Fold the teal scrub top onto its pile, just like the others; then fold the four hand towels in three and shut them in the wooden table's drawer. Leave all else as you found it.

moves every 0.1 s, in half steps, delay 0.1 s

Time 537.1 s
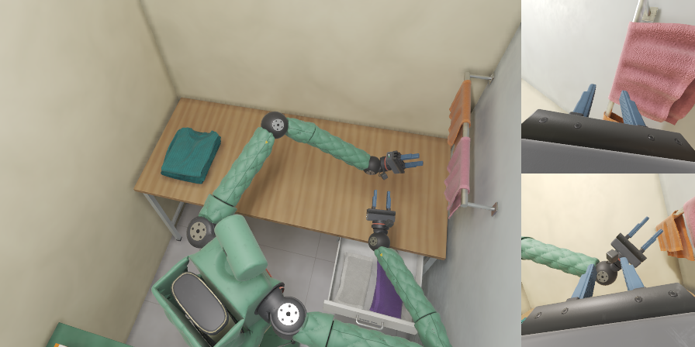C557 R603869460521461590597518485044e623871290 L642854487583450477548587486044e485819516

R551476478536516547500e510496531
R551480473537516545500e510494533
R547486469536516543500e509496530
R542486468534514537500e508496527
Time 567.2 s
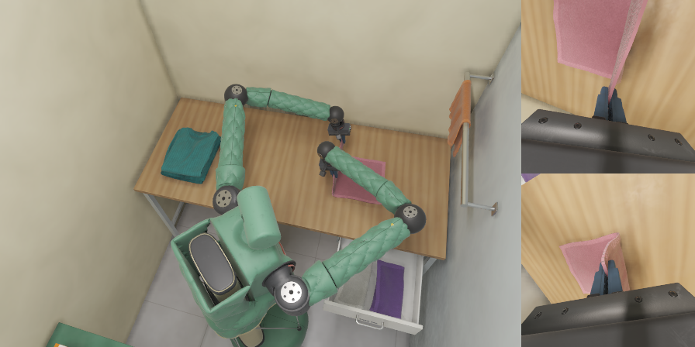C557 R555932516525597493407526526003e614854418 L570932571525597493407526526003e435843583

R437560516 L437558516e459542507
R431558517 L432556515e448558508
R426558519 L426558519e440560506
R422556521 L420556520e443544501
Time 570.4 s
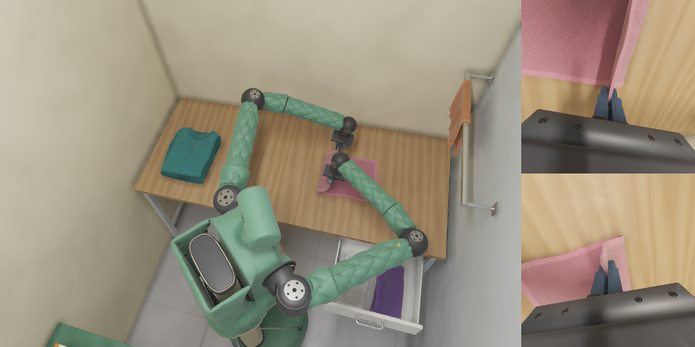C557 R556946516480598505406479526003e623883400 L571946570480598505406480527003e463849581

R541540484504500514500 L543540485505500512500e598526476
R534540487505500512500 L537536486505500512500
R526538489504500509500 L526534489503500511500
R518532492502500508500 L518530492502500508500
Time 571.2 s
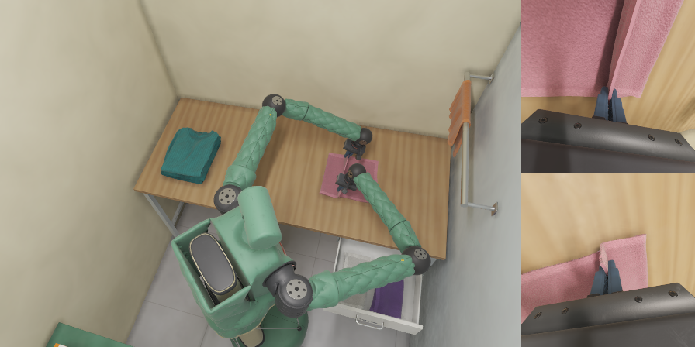C557 R566961513468594509409467525003e625897389 L582960567468594509409467525003e484856576

R501508498 L502508496502500501500
R499504497 L501504498
R499502497 L499500497
L499498497
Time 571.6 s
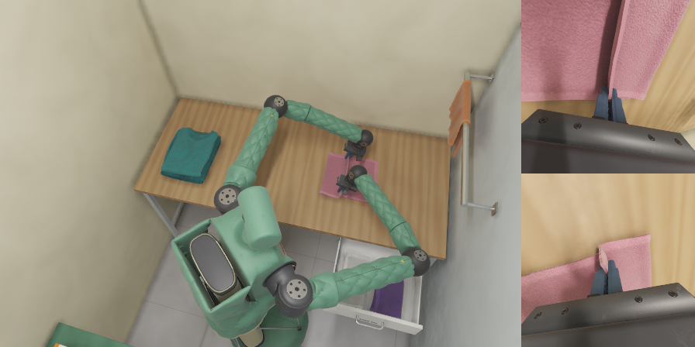C557 R567962513467594509409466525003e625898388 L582962567468594509409466525003e485857575

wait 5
L498496499
hold
hold
hold
R501498498 L501498498
R503500499 L503500499
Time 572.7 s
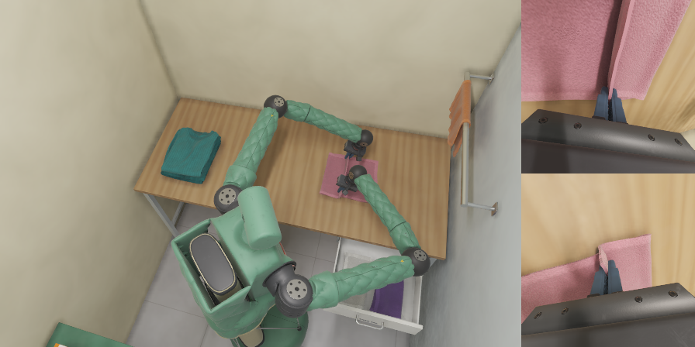C557 R567963513467594509409466525003e625898388 L582963567468594509409466525003e485857575

R505502498 L505502498
R507504499502500501510 L507502499500500500506
R510502499500500500507 L510502499e529514489
R512500495498500499519 L512500495500500500518e530508487
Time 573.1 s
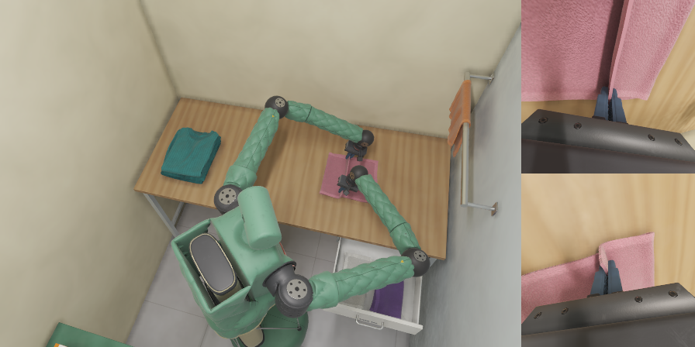C557 R569964513467594509409466525011e625899388 L584964568468594509409466525008e487858575

R512498495501500498500 L513496493499500497500
R513498493501500498515 L513496493499500497503
R518494492500500496500 L518494492500500496500
R526492489499500493503 L525492488498500495503
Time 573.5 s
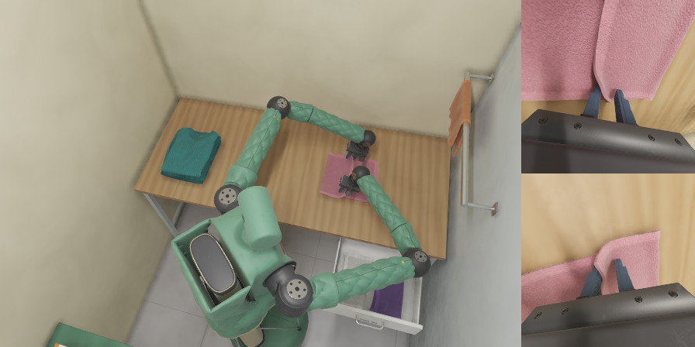C557 R572964512469595509409468525025e625898387 L588964567470595509409468525024e489857574

R535484485498500492500 L534484487498500492500
R546474482496502491503 L544474486497500489503
R556460481495500488500e509464491 L557460483497500489500
R564450478496500486503e510458490 L568450480498500487504
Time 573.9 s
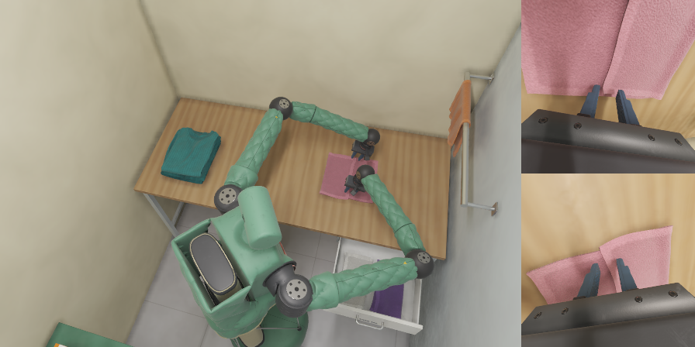C557 R582959509476597507407475526031e628891384 L597959564476597506407475526030e492857572

R576452473496500486500e510458485 L580452475497500485500
R584464471496500486500 L584462475496500486500
R580480475496500486500 L580480478497500489500e564516462
R569494478497500489500 L570494481497500489500
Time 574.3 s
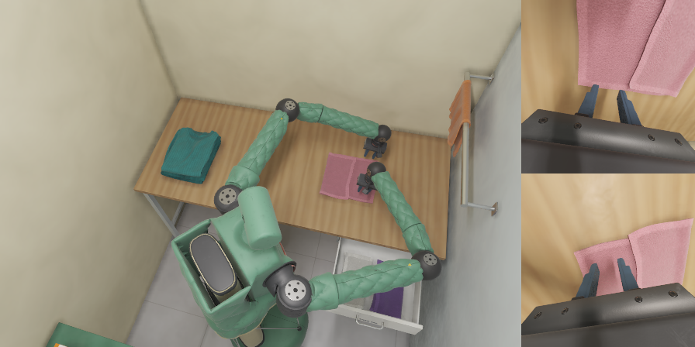C557 R599952505486599504405485527034e630883379 L615952560486599504405485526034e502856567

R553506481498500492500 L553506486499500490500
R538512484498500492500 L538512489499500493500
R522512489 L523510492498500495500
R513506493 L513506493
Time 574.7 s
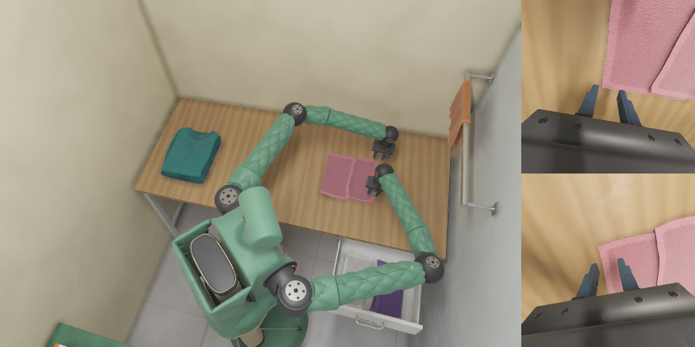C557 R609954502491600502404491527034e631882376 L625954558491600502404491526034e508860564

R504502497 L504502497
R501500498
hold
hold
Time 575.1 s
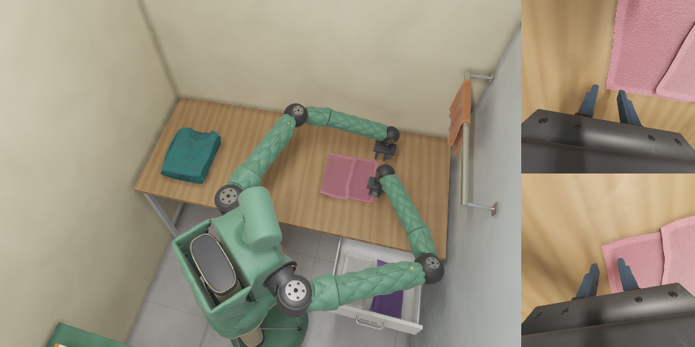C557 R610955502491600502404491527034e631883376 L626955558491600502404491527034e508860563

hold
hold
R498496499
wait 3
R496508498 L495508497
R494520499501498498500 L489520499
